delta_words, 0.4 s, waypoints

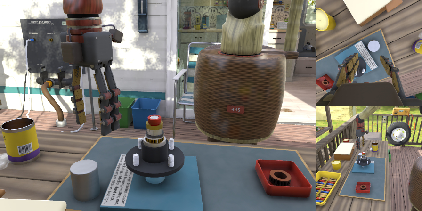R -135 208 498, 1 100 0, -84 1 54, 74. Camera 400, 0 34 94, 100 1 0

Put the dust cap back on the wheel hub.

R left 32 down 92 near 7 tipleft 1 open 1
